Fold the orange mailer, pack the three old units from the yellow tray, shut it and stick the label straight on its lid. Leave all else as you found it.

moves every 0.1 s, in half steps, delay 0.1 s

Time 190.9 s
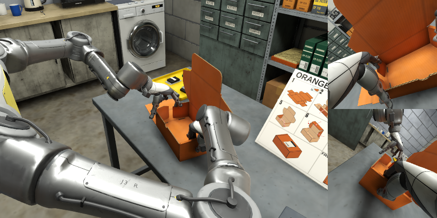C533 R525655426492597522455477586005t517539634i525561635m507559635r489547560e519596313 L498649473508600505417510445104t509511632i525379631m508391635r489457571e407595519

R496502499t501515495
R494510497497496504500t501515495 L492502497500496498500
R493522495495492505500t501515495 L487502494502492498500
R493524495495490505500t501515495 L483502492502492498500
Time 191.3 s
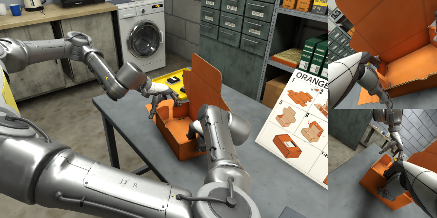C533 R525655426491597521454477586005t517539634i525561635m507559635r489547559e519596314 L497648473509599506418511444104t509511632i525379631m508391635r489457571e407595519

R493524493497490506500t501515495 L483502492500490498500
R493524495497490506500t501515495 L485502490500490500500
Rt501515495 L487502490500492500500
R493522495495496505500t501514495 L489502494500494500500
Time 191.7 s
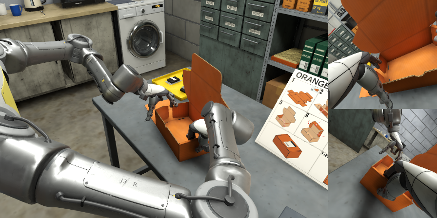C533 R525655426489597521448477582005t517539634i525562635m507559635r489547559e519597316 L494649471509599507422512438104t509511632i525379631m508391635r489457571e408597518

Rt501514495 L490502497500496502500
Rt501514495 L494500499500496502500
Rt501514495 L498500500500498500500
Rt501514495
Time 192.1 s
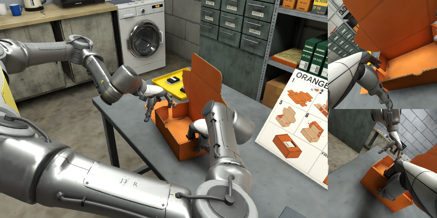C533 R525655426489597520448477582005t517540634i525562635m507559635r489547559e519597316 L493649470509599507424511436104t509511632i525379631m508391635r489457571e408598517

Rt501514495
Rt501514495 Lt500498501i500508503m499502500
Rt501514495 L498496500t501495501i500513504m499505500
Rt501514495 L496488499t501492501i500514503m499508500
Rt501514495 L496478501t501491500i500512501m500510500
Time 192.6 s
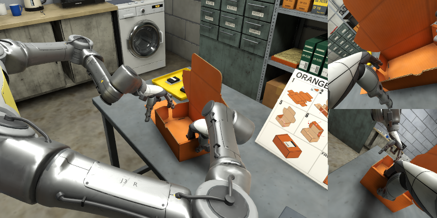C533 R525655426489597520448477582005t517540634i525562635m507559635r489547559e519597316 L493647470509599507424511436095t509505634i525392635m507396635r489457571e408598517

Rt501514495 L497472504t502491500i500510500m500510500e506480503
Rt501514495 L503472510498502502500t502490500i500510500m500510500e503470506
Rt501514495 L509476519497506504500t502490500i500510500e499476506
Rt501514495 L516484530497508504500t502490500i500510500m500505500e493476509
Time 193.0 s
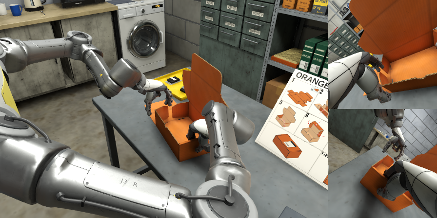C533 R525655426489597520448477582005t517540634i525562635m507559635r489547559e519597316 L493642472508600506423510437069t512493634i525406636m507409635r489457571e408593519

Rt501514495 L521490539495508503500t501496500i500504500m500505500e491478509
Rt501514495 L522492543495508505500t501496500i500504500
Rt501514495 L522494545495510505500t500497500i500502500m500501500
Rt501514495 L522494543495510505500t500501500i501500500
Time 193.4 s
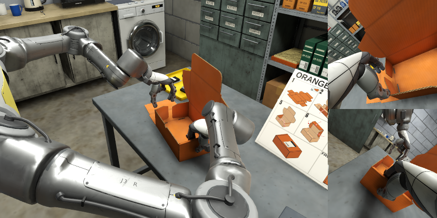C533 R525655426489597520448477582005t517540634i525562635m507559635r489547559e519597316 L497640479504600503419505441058t512487634i525412636m507413635r489457571e405589521

Rt501514495 L521496541495508505500t500500501i501500500
Rt501514495 L517506535497506504500t500494500i500503500m500503500r500500499
Rt501514495 L513518526498506502500t500498500i500501500m500501500r501500500
Rt501514495 L506532515r500500501
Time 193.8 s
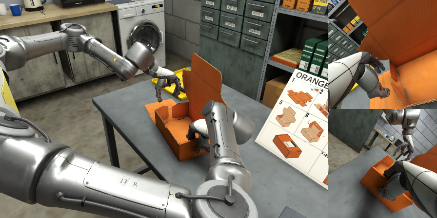C533 R525655426489597520448477582005t517540634i525562635m507559635r489547559e519597316 L502641487500600500416500446053t513484634i526414636m507414635r489457571e403587522

Rt501514495 L501540508r500500501
Rt501514495 L498540502
Rt501514495 L498528502e507512495
Rt501514495 L498516502
